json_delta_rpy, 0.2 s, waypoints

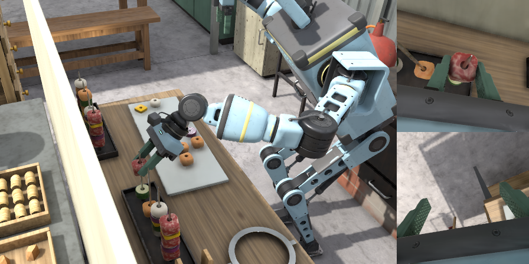R 363 -231 236, 0 0 -100, 0 100 0, 110. L 743 428 134, 69 15 -70, 22 -98 0, 38. Base. Camera 771 1260 848, -17 -79 -59, -98 20 2

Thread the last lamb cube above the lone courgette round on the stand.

{"right": {"position": {"x": -0.1, "y": -0.1, "z": 0.2}}, "left": {"position": {"x": 0.0, "y": 0.0, "z": -38.0}, "rotation": {"roll": 0.0, "pitch": -0.1, "yaw": 0.0}, "grip": 0.33}, "base": {"forward": 0.2, "left": 0.0, "turn_left": 0.0}}
